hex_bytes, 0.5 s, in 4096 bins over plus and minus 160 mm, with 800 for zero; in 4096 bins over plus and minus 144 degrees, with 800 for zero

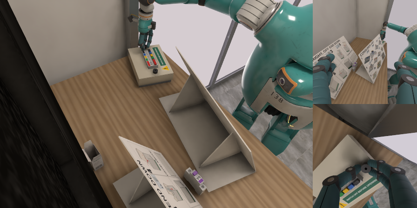R -11 660 870, -1 100 -1, 37 1 93, 13, tips 0 -16 145, 12 14 146, -12 15 146. L 424 326 158, -71 40 58, 63 0 78, 126, tips 0 75 145, 12 -74 147, -12 -74 147. Base. Camera 739, 5 78 62, 100 -7 0

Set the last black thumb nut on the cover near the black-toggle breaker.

7FA80A7F98008007DCDD68007F47F9800814803800812804800800800800800800000800800800800800800800800800800800800
